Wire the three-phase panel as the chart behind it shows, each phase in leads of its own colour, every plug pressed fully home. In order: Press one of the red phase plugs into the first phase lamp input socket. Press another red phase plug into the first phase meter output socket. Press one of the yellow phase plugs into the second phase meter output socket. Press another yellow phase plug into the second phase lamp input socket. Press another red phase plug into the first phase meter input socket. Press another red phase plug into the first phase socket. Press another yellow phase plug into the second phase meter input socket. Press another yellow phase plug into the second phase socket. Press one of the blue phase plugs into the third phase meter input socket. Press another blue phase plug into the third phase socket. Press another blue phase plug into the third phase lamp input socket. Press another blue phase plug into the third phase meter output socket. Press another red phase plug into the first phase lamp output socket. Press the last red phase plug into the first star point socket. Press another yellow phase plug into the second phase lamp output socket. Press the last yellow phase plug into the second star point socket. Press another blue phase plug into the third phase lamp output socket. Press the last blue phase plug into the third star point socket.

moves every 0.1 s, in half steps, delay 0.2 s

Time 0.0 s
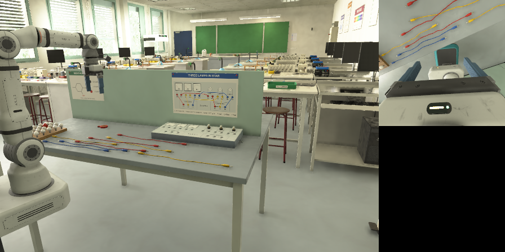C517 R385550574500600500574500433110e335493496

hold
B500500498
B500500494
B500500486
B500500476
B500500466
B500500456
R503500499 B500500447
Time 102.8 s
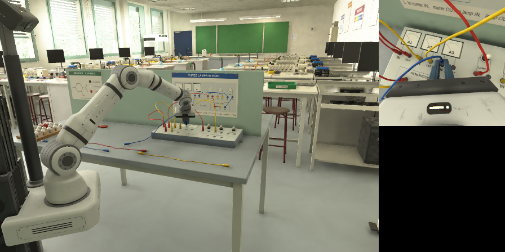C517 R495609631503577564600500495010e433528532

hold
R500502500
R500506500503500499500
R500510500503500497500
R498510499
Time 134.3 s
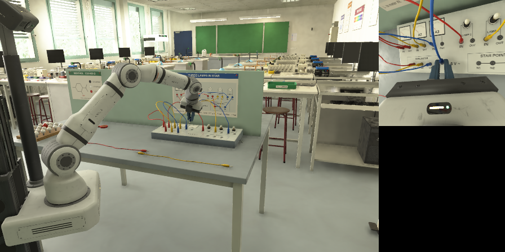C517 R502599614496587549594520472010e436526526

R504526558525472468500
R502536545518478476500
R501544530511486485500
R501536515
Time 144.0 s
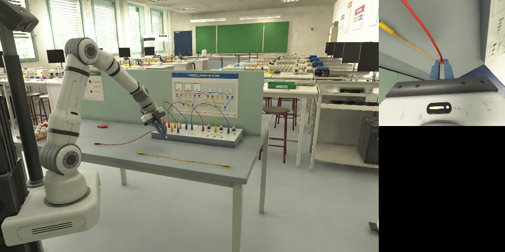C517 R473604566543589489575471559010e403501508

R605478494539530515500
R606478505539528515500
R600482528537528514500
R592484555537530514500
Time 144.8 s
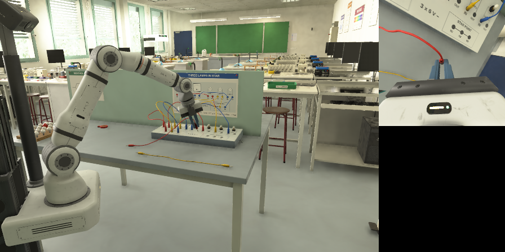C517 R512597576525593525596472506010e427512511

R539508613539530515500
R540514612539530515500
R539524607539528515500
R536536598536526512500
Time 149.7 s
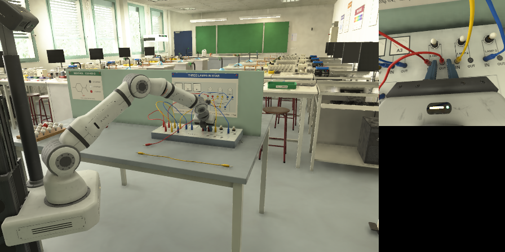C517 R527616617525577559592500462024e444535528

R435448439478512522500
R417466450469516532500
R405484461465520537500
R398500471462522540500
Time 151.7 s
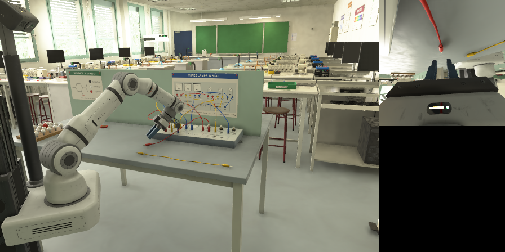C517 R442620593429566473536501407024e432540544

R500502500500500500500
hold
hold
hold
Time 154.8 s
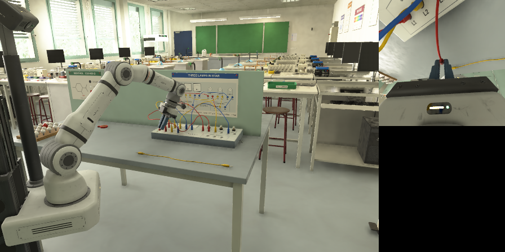C517 R465603594463593494567522429010e428523531

R589476503534478473500
R591478504534478473500
R591482504534476473500
R591484504536476474500
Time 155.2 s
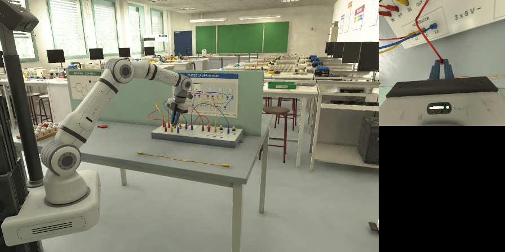C517 R483599595479597512582524448010e430521525

R589488503535478476500
R591490504535478476500
R591494504534478473500
R591500504534478473500
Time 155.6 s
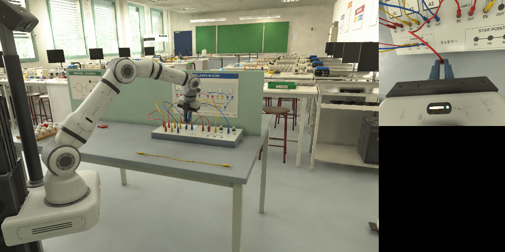C517 R501596596491594533593520468010e435521520

R587508505536478474500
R578526506535476476500
R566544504533478475500
R541556503524486483500
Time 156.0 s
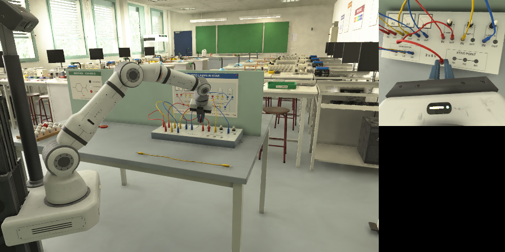C517 R519598597500584554599508487010e443526517

R518558502514492490500
R504540501506496496500
R500520500
hold
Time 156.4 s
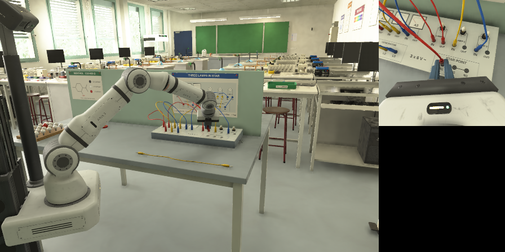C517 R525608597503577564600500496010e448530516

hold
hold
hold
hold
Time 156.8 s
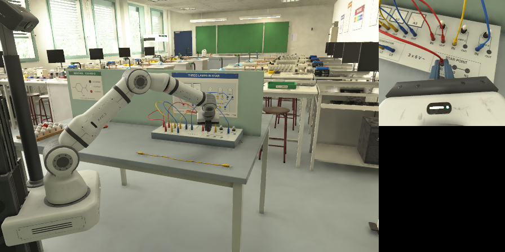C517 R525609597503577564600500496010e448531516

hold
R500500500
R499504502503500499500
R499508504503500497500
R497512501
R497510501
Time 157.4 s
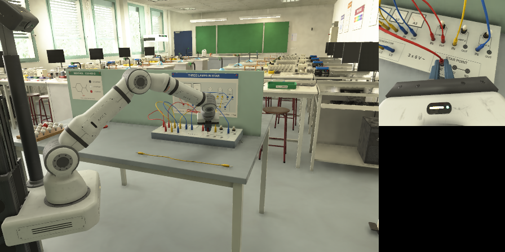C517 R525610598504576565600499496010e448531517

R500510500
R500508500
R500510500
R498510499
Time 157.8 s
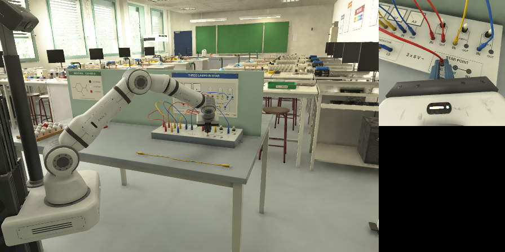C517 R525612598504576565600499496010e448531517

R500512500
R498514499
R498516499
R500518500
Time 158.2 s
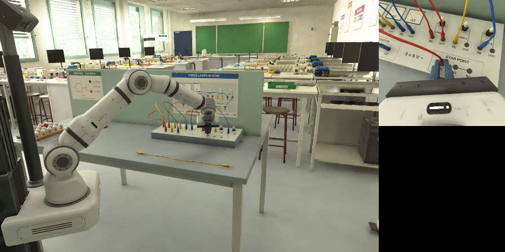C517 R525614598504576565600498496010e449532517

R500516500
R500520500
R500522500
R499524502
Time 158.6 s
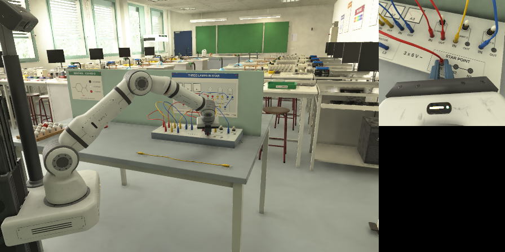C517 R525615598504575566600498496010e449532517

R498518499
hold
hold
R498512499
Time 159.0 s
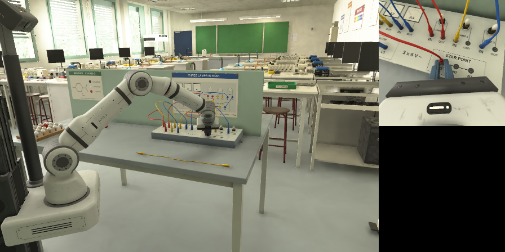C517 R525616598504575566600498496010e449533517

R498504499497500501514
hold
R498504499497500501500
hold
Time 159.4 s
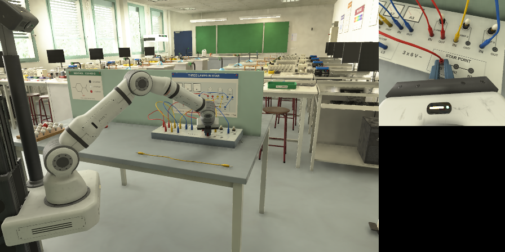C517 R525616598504575566600498496018e449532517

R499496496
R498490468
R494480435498500499500
R491474411493496496500
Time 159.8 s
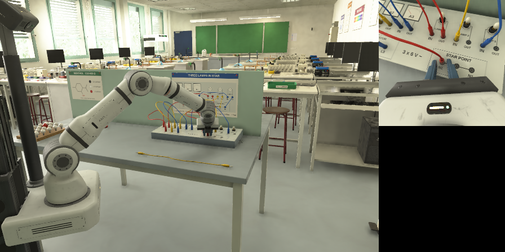C517 R524616596504576565600499496024e449531516

R488478406484490491500
R495490410472482483500
R504496417461474477500
R512500424456470473500
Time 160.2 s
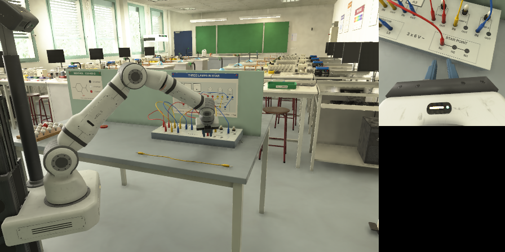C517 R523612577506582558600492502024e444523508

R515502427454470473500
R518502426454472473500
R519502426454472473500
R521502427454470473500
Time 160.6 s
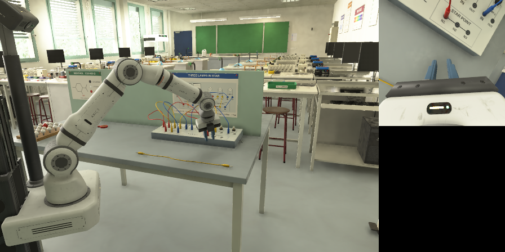C517 R526612562513594533594478527024e441519506

R523502428454470473500
R525498428454470473500
R523498428454472473500
R526498426455472471500
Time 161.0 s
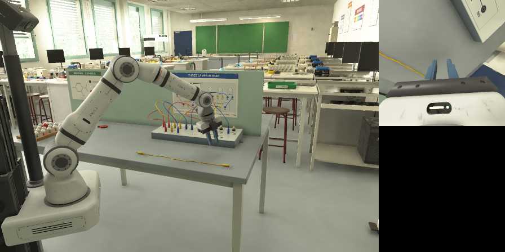C517 R530612547527596507581473553024e439517506

R526500426455472471500
R525500428454470473500
R524506432454470473500
R523514436454470473500
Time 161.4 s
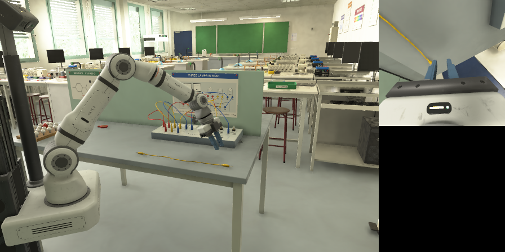C517 R535612532546588486563479575024e436515505

R522524444455472471500
R517536459460474474500
R511542478467478479500
R505532491481486488500
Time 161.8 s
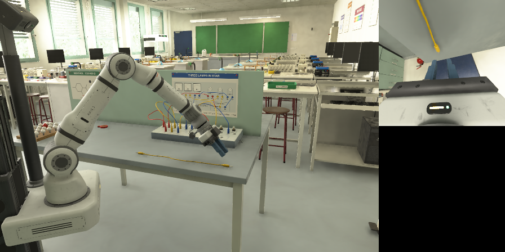C517 R540617521565571473544494590024e437516505

R502516501
R500504500499500497500
R500502500
hold
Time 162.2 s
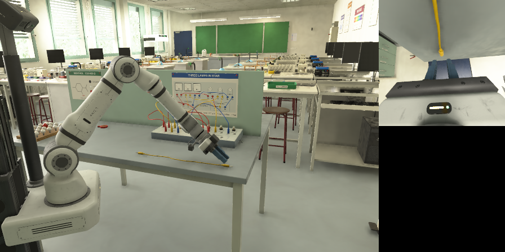C517 R540621520571565471538499592024e439518507

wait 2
R500508500
R502516501
R502524501
R500524500
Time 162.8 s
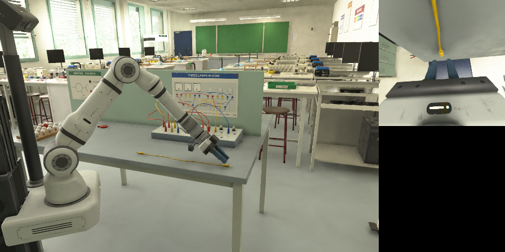C517 R541622520571564471539499592024e440519508

R498520499
R500512500
R500506500
hold
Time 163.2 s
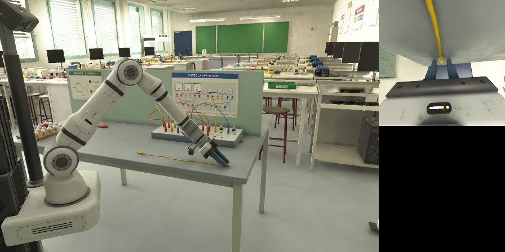C517 R541627520571564471539500592024e442521509

R500502500499500502476
hold
hold
hold
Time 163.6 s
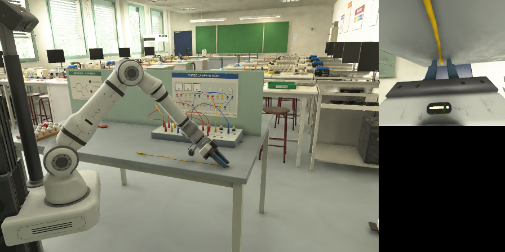C517 R541627520570565470539500592024e442521509

hold
hold
hold
hold
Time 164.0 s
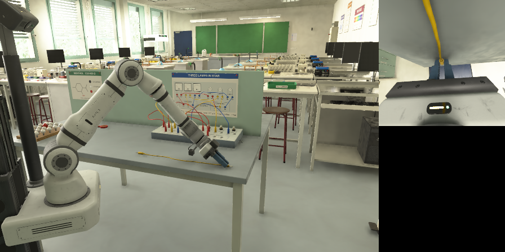C517 R541627520570565471539500592010e442521509

R498472499509506505500
R496442505519514512500
R498420518530520518500
R500424534535524522500
R502432551537524522500
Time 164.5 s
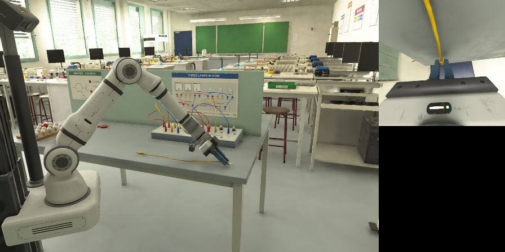C517 R540620521565571472544495589010e438517506

R503440564537524522500
R503452577537524522500
R505460583538524525500
R505466588538524525500
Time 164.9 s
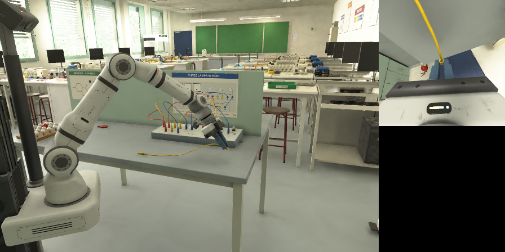C517 R541606531549585482561482577010e437516506

R505468590539524523500
R506476592537524522500
R507480595537524522500
R509486595537524522500
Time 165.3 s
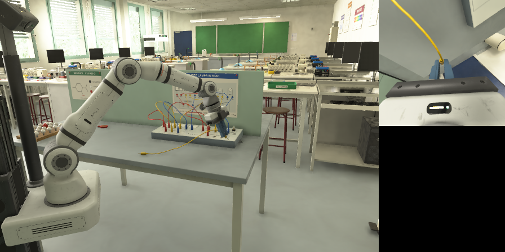C517 R541599549532595499576475560010e443522510

R509490595537526522500
R507496595537526522500
R509500595537524522500
R509504595537524522500
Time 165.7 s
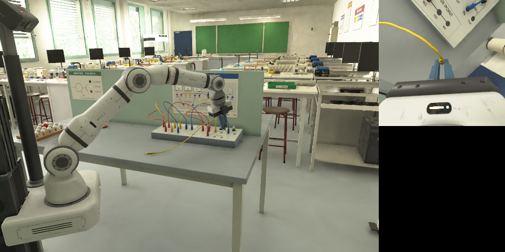C517 R543596569518597519589476539010e451534515

R507508597539526523500
R505512596539526523500
R505514594537524522500
R506522592537524522500
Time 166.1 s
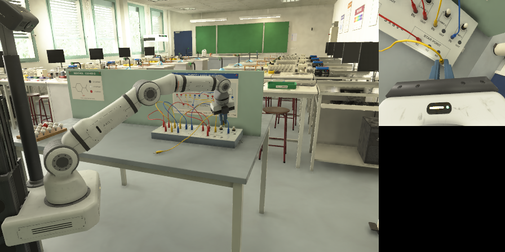C517 R544597588508591541597484517010e458548521

R506532586535524522500
R503542562526518517500
R502550539516512509500
R503538518
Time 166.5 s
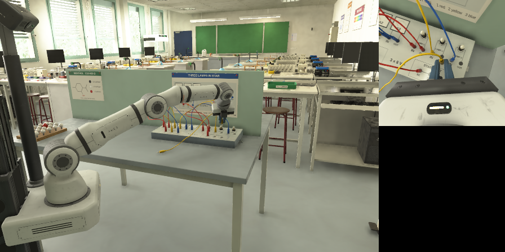C517 R545602606503579561600497499010e463562525

R500518506
hold
R499502497
hold
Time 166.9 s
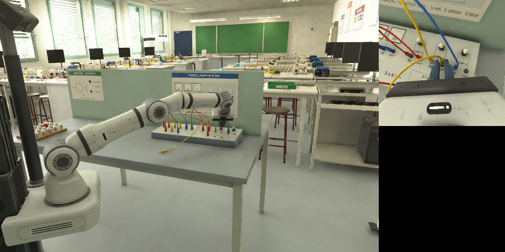C517 R545609610503576564600500495010e463563526

hold
R500498500
hold
hold
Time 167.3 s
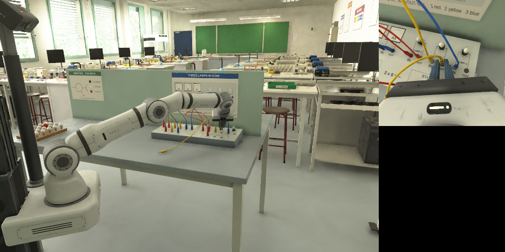C517 R545609610503577564600500495010e463563526

hold
R500502500
R500508500
R500510500
R500510500
R500508500
